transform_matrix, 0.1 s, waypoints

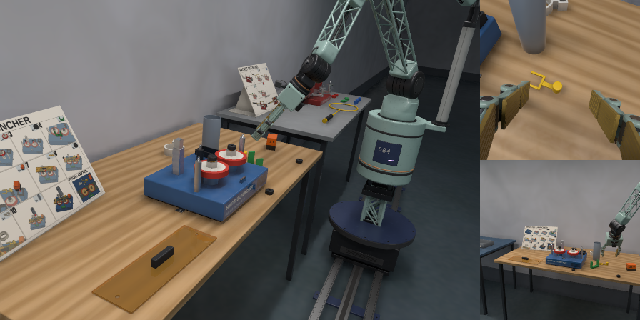R 730 -477 119, 11 -54 -83, -97 -23 2, 104. Base. Camera 2154 94 570, -85 -39 -36, -45 89 9
matrix: 0.203 -0.973 0.108 0.730 -0.807 -0.229 -0.544 -0.477 0.554 0.023 -0.832 0.119; gripper: 0.104
base: 0.000 0.000 0.000

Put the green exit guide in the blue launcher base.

matrix: 0.369 -0.893 0.257 0.766 -0.728 -0.449 -0.518 -0.463 0.578 0.004 -0.816 0.116
